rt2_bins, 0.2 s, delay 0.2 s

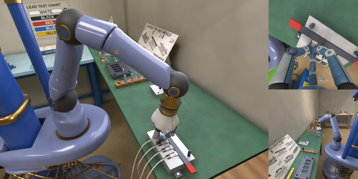R 432 -181 43, -11 12 -99, 26 -96 -14, 2, tips 0 -13 145, 2 3 144, -10 4 145. Base. Camera 311 -578 532, 7 83 -55, 99 -11 -4

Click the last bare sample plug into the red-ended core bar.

0 131 128 128 128 128 128 253 128 128 128 128 128 128 128 128 128 128 128 128
